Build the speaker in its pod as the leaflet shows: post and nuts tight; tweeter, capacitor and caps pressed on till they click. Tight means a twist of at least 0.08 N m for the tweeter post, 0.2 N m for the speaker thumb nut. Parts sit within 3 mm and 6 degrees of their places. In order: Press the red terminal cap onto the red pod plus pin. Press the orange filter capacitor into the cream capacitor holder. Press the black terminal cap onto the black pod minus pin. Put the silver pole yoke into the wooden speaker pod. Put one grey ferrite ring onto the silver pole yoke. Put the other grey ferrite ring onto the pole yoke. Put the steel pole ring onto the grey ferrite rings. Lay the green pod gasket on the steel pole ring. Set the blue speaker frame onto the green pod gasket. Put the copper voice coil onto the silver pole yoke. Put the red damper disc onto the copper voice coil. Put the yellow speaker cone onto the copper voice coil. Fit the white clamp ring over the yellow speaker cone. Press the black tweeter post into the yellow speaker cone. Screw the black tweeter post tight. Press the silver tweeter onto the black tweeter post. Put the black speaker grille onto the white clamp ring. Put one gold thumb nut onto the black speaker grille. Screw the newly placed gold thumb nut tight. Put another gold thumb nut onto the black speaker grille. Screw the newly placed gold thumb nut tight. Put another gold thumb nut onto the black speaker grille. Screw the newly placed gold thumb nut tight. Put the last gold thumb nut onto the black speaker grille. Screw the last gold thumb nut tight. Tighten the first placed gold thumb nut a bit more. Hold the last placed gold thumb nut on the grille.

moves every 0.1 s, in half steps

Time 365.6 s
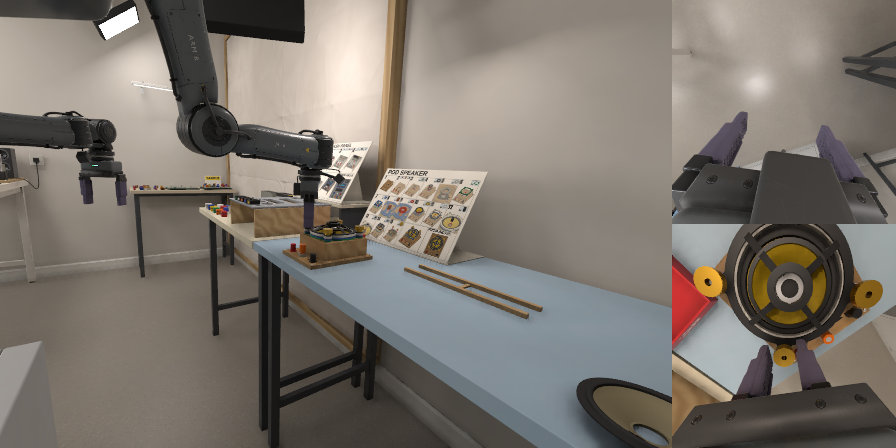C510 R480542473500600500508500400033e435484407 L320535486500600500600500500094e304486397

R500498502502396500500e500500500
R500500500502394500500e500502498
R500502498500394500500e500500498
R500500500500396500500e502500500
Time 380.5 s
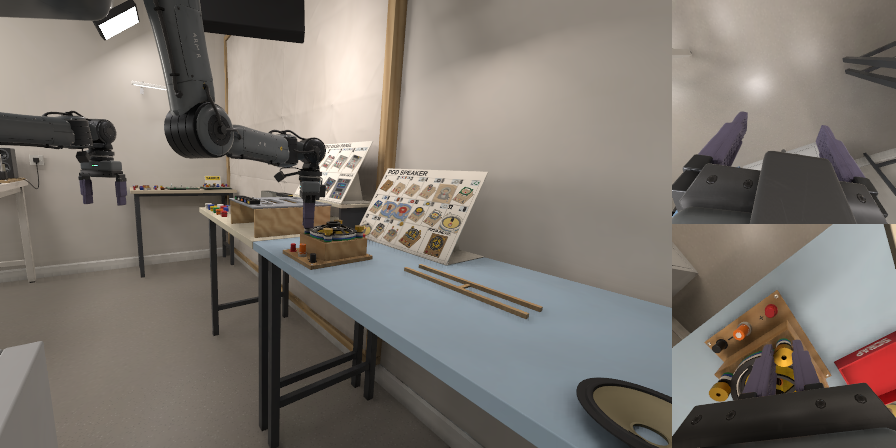C510 R479543473499600499479500598024e435485399 L320535486500600500600500500094e304486397

hold
hold
hold
hold
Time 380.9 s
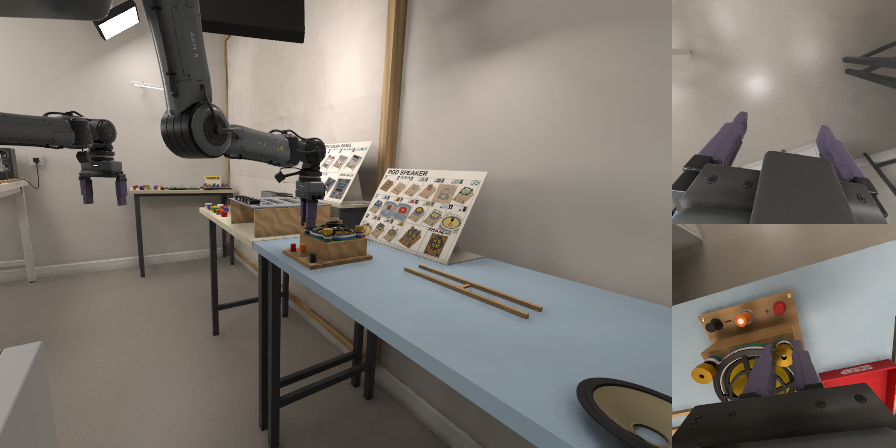C510 R479543473499600500449500586024e434485398 L320535486500600500600500500094e304486397

R500500500500542500500
R500500500500586500500
R500500500498600500500
R500500500498602500500
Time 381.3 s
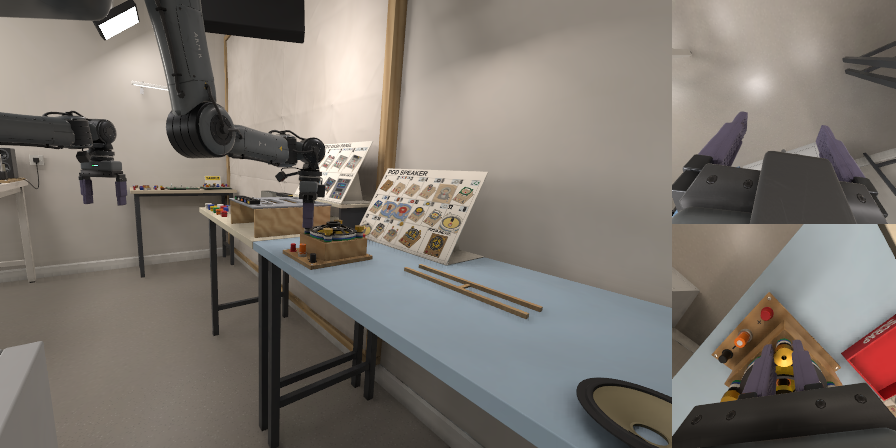C510 R479543473499600500508501600024e435485400 L320535486500600500600500500094e304486397

R500500498500602500500
R502500498500602500500
R500500498498604500500
R500500498498604500500
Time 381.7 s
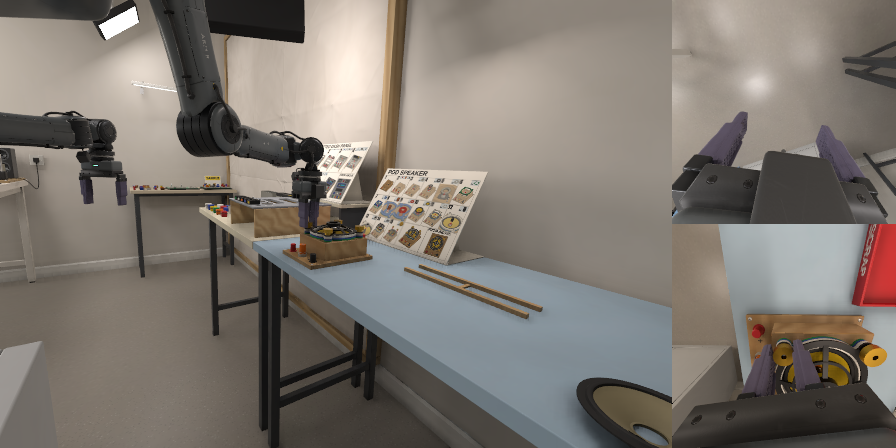C510 R480543473499600500577501564026e438484404 L320535486500600500600500500094e304486397

R500500500498602500500e507498507
R498500500498602500500e501500496
R500500500498602500500e500500498
R500500500500602500500e500500500
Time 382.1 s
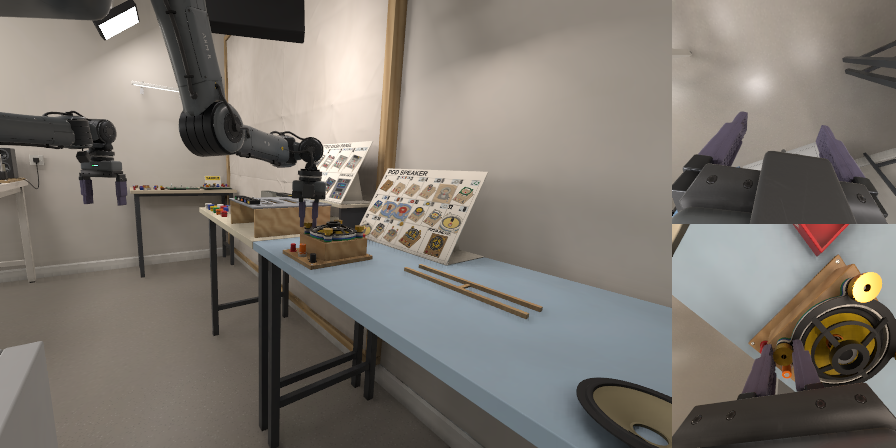C510 R479543473499600499600501502025e438484404 L320535486500600500600500500094e304486397

R500500500500604500500e500500500
R500500500498604500500e502500502
R500500500498602500500e504498503
R500500500500598500500
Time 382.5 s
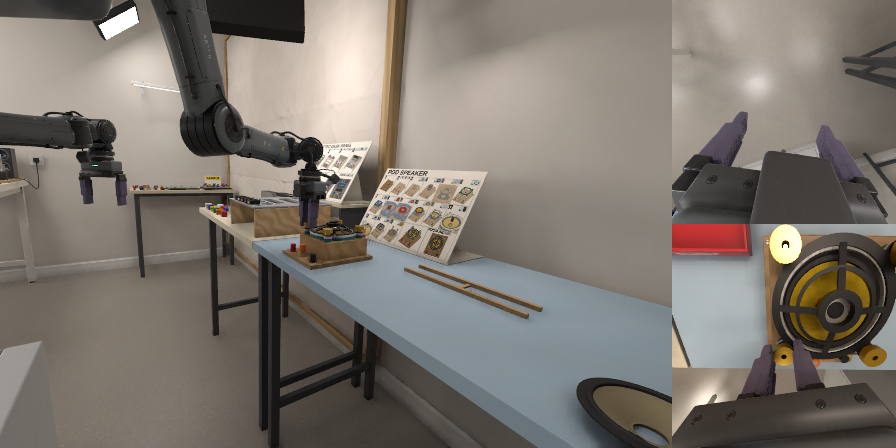C510 R479543473499600500565501424026e439484405 L320535486500600500600500500094e304486397

R500500500500572498500e503498507
R502500500498540500510
R500500500500518500508
R502500500500506500500
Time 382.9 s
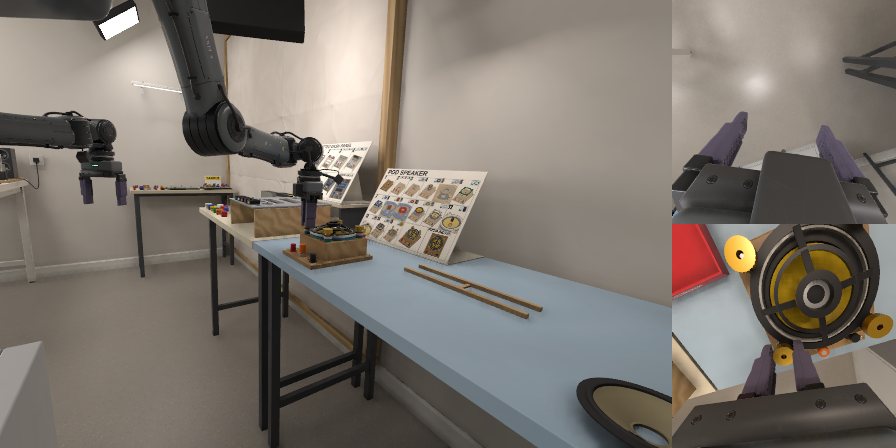C510 R479543473499600500542500409033e439483406 L320535486500600500600500500094e304486397

hold
R500498500
R498486500
R500472498500500500503e532498475
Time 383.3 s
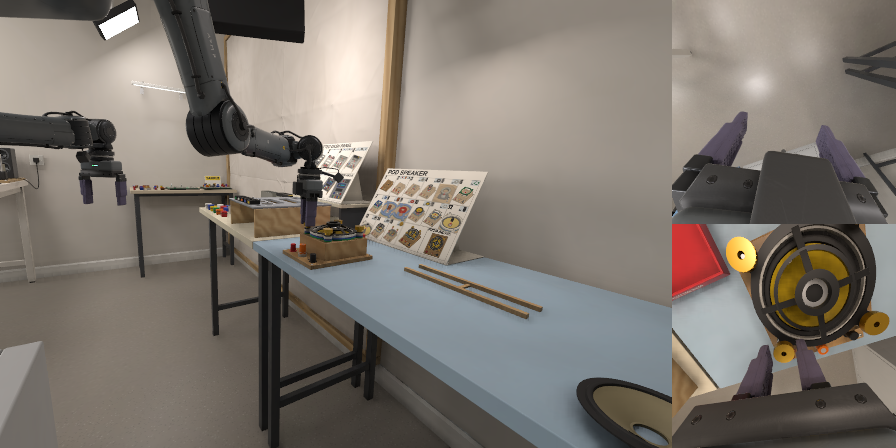C510 R479541473499600500542500409033e441483405 L320535486500600500600500500094e304486397

R504464499500490500500e533498469
R503464496500476500500
R503472494500454500500
R506484491502434500500
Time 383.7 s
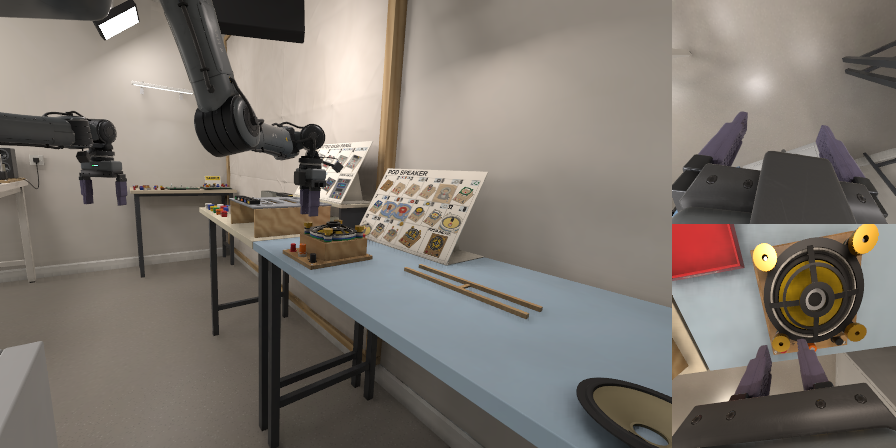C510 R480534472500600499565500424036e448483399 L320535486500600500600500500094e304486397

R508494489502420502500
R508500487500414502500
R508502487500412500500
R508500487502412500500
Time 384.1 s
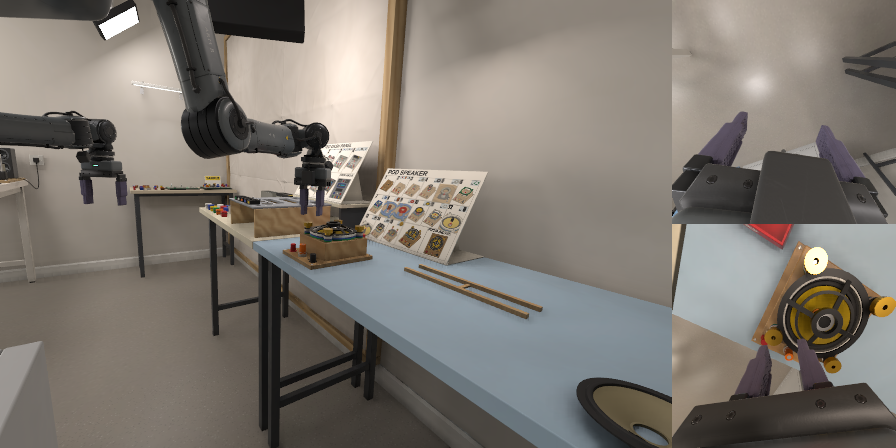C510 R482534469499600499598501480036e444484395 L320535486500600500600500500094e304486397

R508500489502412500500
R508500489502412500500
R508500487500412500500
R508500487500412500500
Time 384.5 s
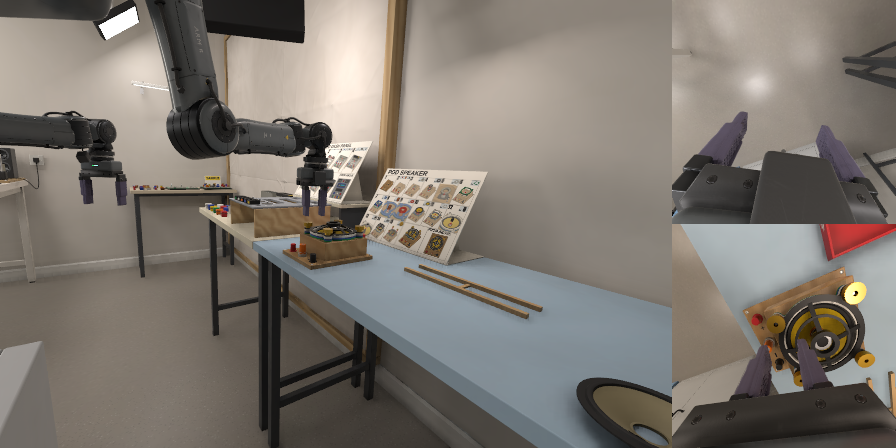C510 R484533466499600499588501547036e439485393 L320535486500600500600500500094e304486397

R508500489502412500500
R508502489502412500500
R508502487500412500500
R510500487500412500500
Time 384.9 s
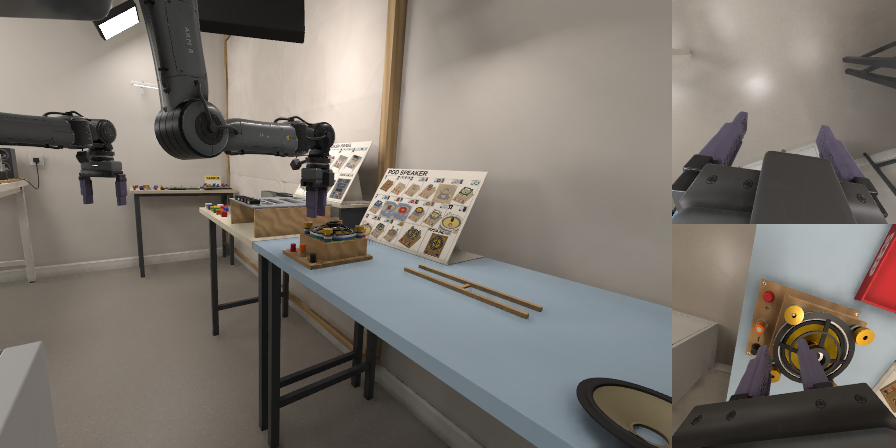C510 R486534464499600499538501592036e434486392 L320535486500600500600500500094e304486397

R508500489502412500500
R508500489502412500500
R508500489500412500500
R508500489500412500500
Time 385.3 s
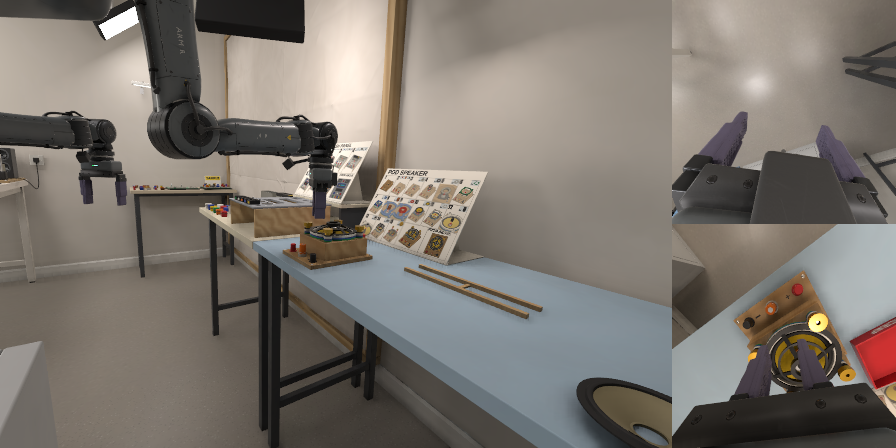C510 R488534461500600500479500598036e431486392 L320535486500600500600500500094e304486397

R508500487500412500500
R508500487500412500500
R508500487500412500500
R508500489502412500500
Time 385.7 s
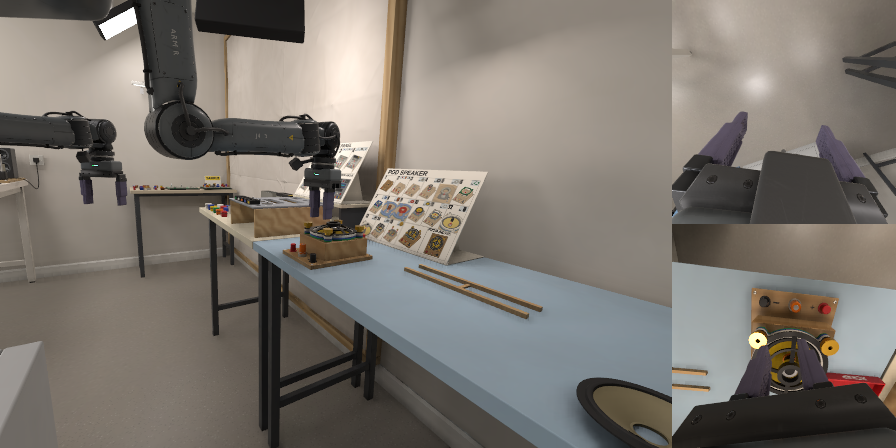C510 R489534459500600500422500562036e428486394 L320535486500600500600500500094e304486397

R508500489500412500500
R508500487500412500500
R508500487500412500500
R508500489500412500500
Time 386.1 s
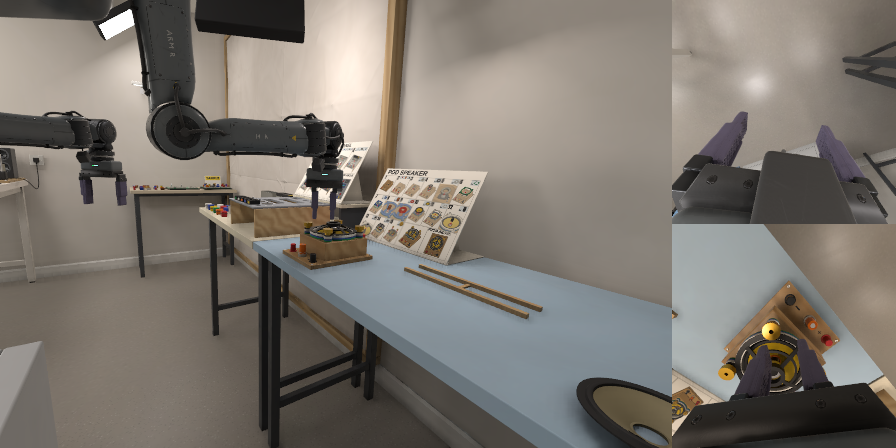C510 R491534456500600500401500489036e425486397 L320535486500600500600500500094e304486397

R510500489500412500500e496496526
R510500489500412500500
R508500489500412500500
R508502487500414500500
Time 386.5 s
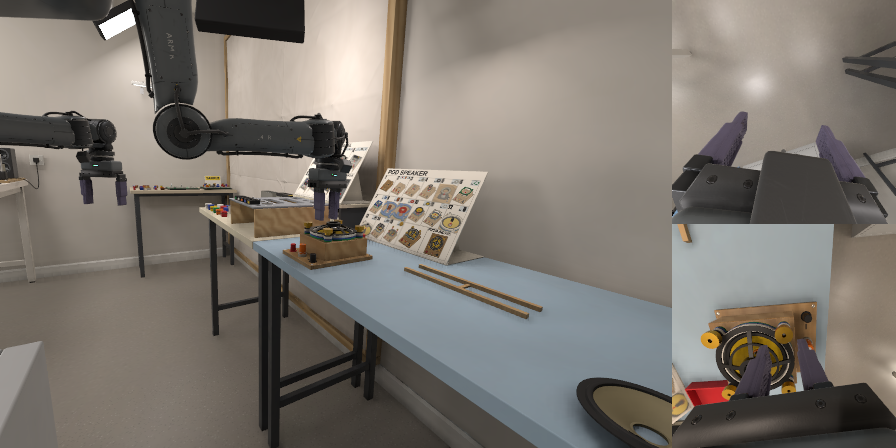C510 R493534453500600500424500435036e425485402 L320535486500600500600500500094e304486397

R508502489500420500500
R508502489500428500500
R505504493500442500500
R503508494500460500500
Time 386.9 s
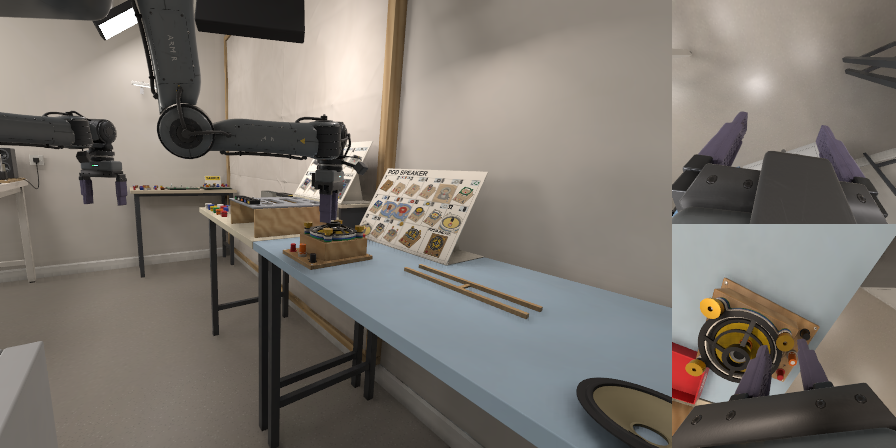C510 R495535451500600500473500404036e426485405 L320535486500600500600500500094e304486397

R501512496500480500500
R500514498500494500500
hold
hold
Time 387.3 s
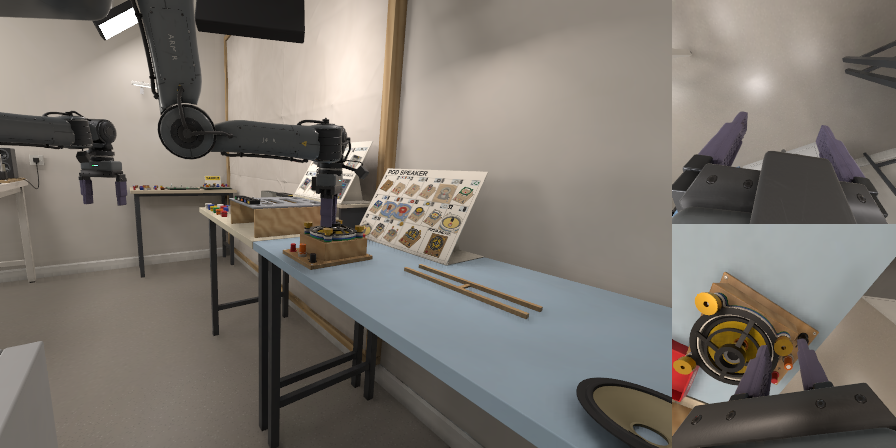C510 R495537451500600500479500402036e427485404 L320535486500600500600500500094e304486397

hold
hold
R500508500
R500516502
R500520500
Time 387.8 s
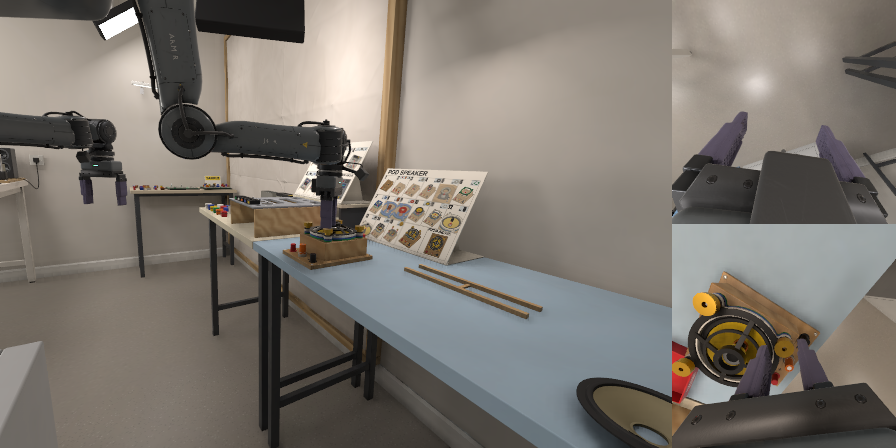C510 R495538451500600500479500402036e428485403 L320535486500600500600500500094e304486397

R500522500
R500518500
R500510500
hold
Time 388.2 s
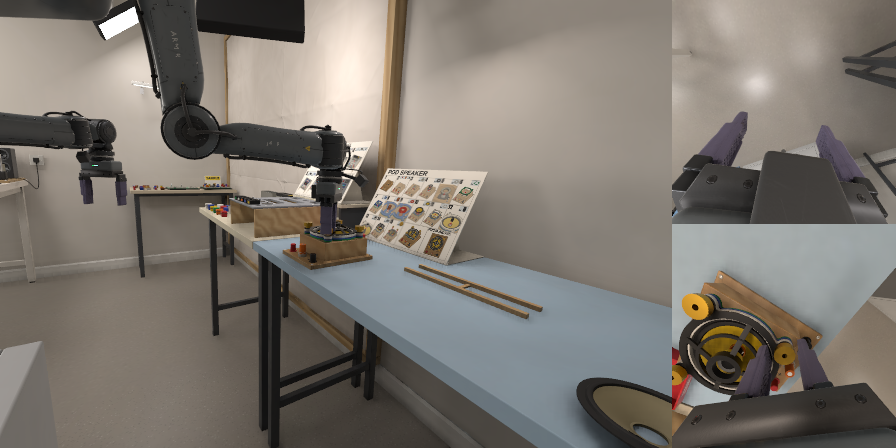C510 R495542451500600500479500402036e430486399 L320535486500600500600500500094e304486397

R500502500
R500500500500500500464
R500500500
hold
hold
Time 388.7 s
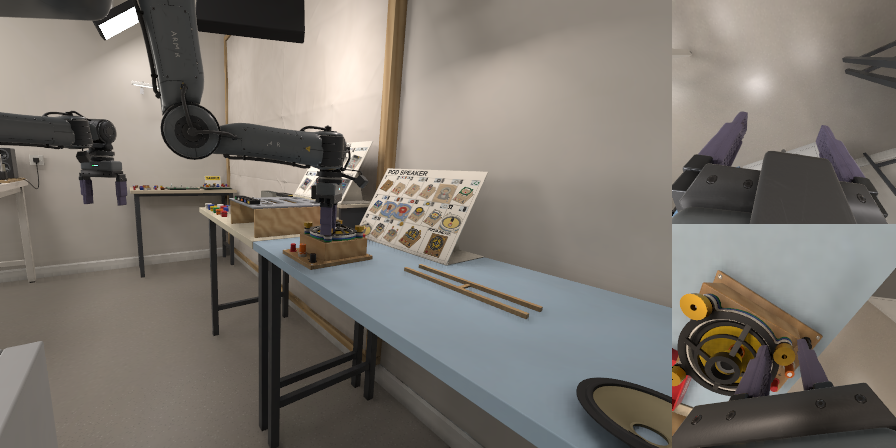C510 R495542451500600500479500402032e430486399 L320535486500600500600500500094e304486397

hold
hold
hold
hold
R500500502502546500500
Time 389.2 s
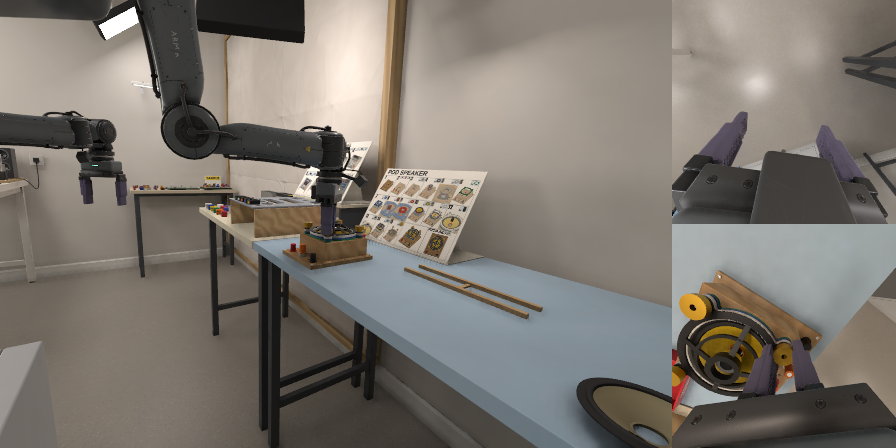C510 R495542451500600500474500404025e430486399 L320535486500600500600500500094e304486397

R500500502502590500500
R502500502500602500500
R502500502500604500500
R502500502500606500500
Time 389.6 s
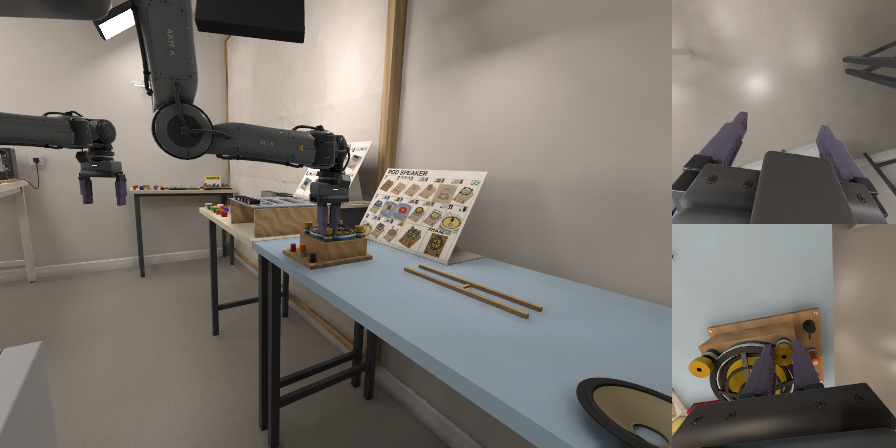C510 R495542451500600500418500443025e428486395 L320535486500600500600500500094e304486397

R502500500500606500500
R502500502500604500500
R502500502500604500500
R502500502500604500500
